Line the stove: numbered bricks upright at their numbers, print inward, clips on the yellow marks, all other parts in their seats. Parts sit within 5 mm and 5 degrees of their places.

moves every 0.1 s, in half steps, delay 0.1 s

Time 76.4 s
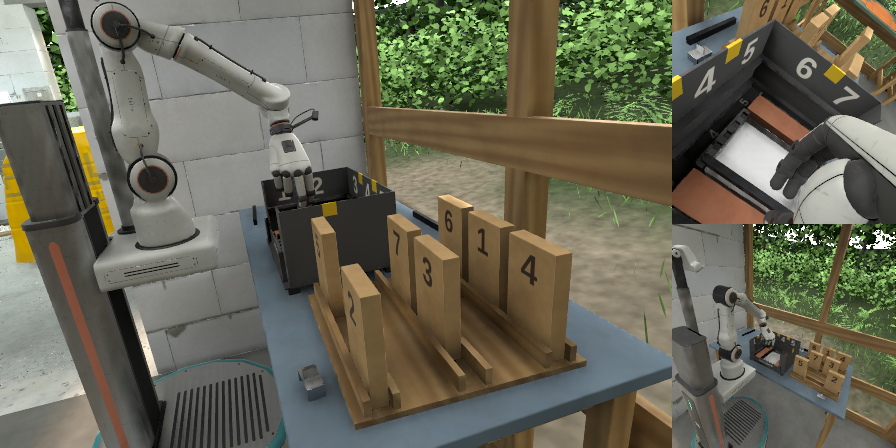C519 R464572544496597524528524407025t521543677i533590678m509590678r486557587l469557578e368455516

R441418576502494502500r500501505
R441436590498482502500r500500503
R441454602496468501500r500500502
R444480611496460501500l500500501
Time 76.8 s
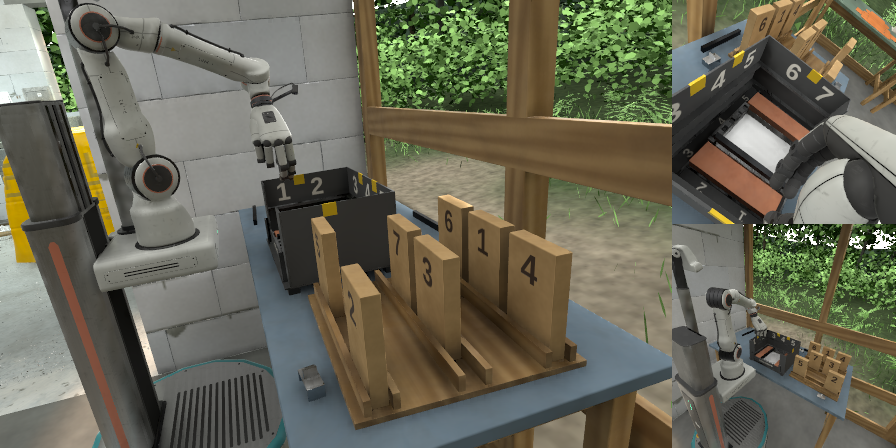C519 R451555561495598521536522409025t521543677i534590678m509590678r486557593l470556584e364456510

R446502611496458501500
R446522611496454499500
R446536611496452499500
R444548609496450497500
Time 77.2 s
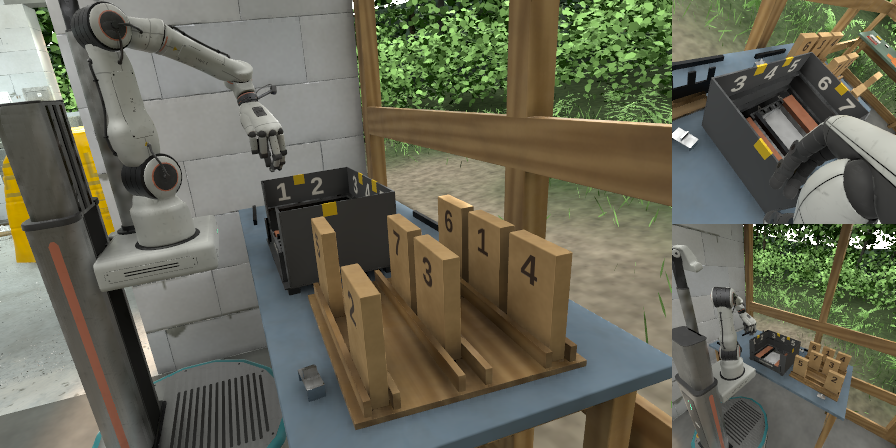C519 R439557585491599513564516425025t521543677i534590678m509590678r486557594l469556585e371455516

R445554605497448495500
R446560601499448496500
R446564597501448496500
R445568595501450494500
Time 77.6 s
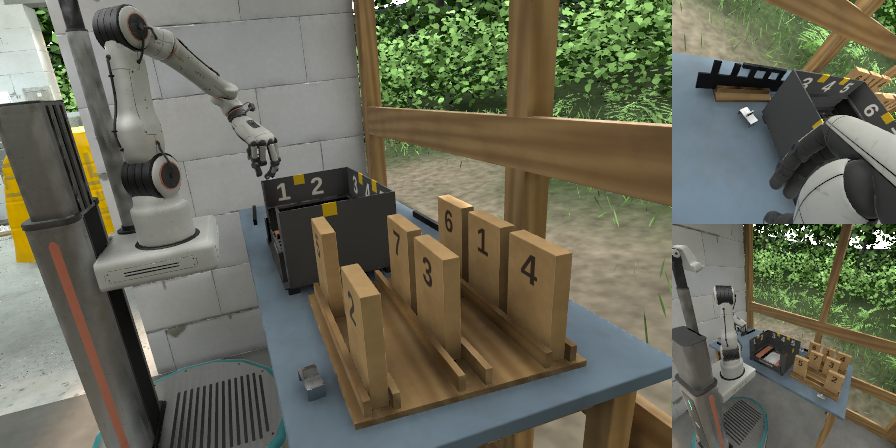C519 R428569608491600504588510453025t521543677i534590678m509590678r486557594l469556585e376456529

R443570592501450494500
R446574589501450494500
R446576589503452492500
R446578587503456494500
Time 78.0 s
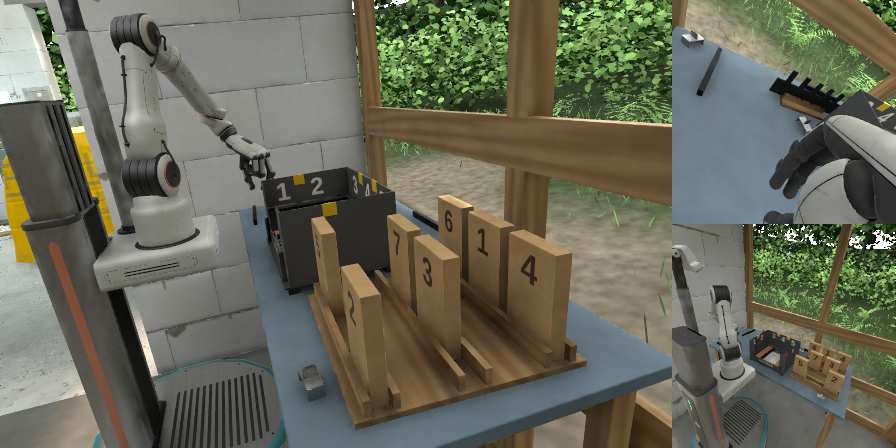C519 R417585628496600499599504489025t521543677i534590678m509590678r486557594l469556585e375459546

R446576583503458494500
R455564566505468497500
R469546546504478499500
R484522524504488499500
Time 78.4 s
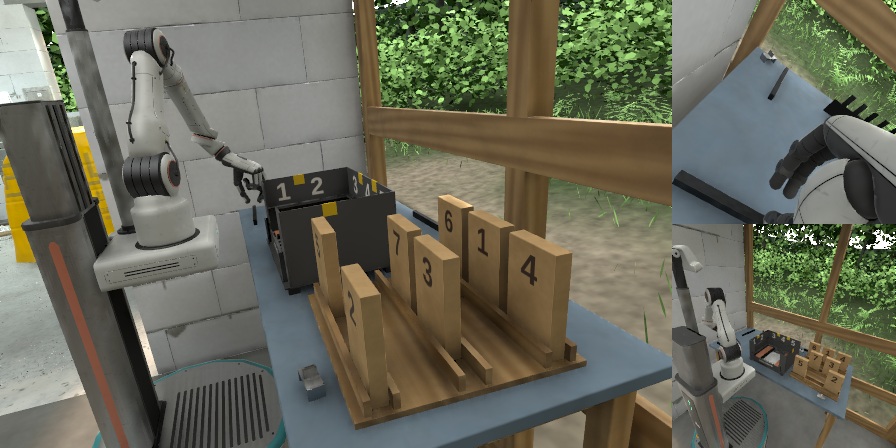C519 R407600644500600498599500515025t521543677i534590678m509590678r486557594l469556585e373465559

R493508507
hold
R500500498
R500502498
